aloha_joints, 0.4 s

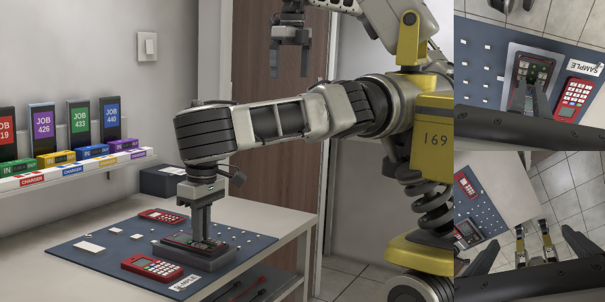R joints 134 17 -102 83 -49 98 -116, 401 -44 392, 0 0 -100, 0 -100 0, 110. L joints 60 84 -77 127 78 -79 -123, 312 336 63, 0 0 -100, -23 97 0, 13. Torso joints 348. Base. Camera -486 1020 466, 71 -67 -20, -68 -73 2
[1.051, 1.471, -1.338, 2.221, 1.353, -1.377, -2.149, 0.12, 2.339, 0.300, -1.786, 1.444, -0.853, 1.702, -2.031, 1.00, 0.348, 0.000, 0.000, 0.000]

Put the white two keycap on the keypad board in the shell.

[1.045, 1.472, -1.341, 2.218, 1.349, -1.370, -2.150, 0.10, 2.339, 0.300, -1.786, 1.444, -0.853, 1.702, -2.031, 1.00, 0.348, 0.000, 0.000, 0.000]
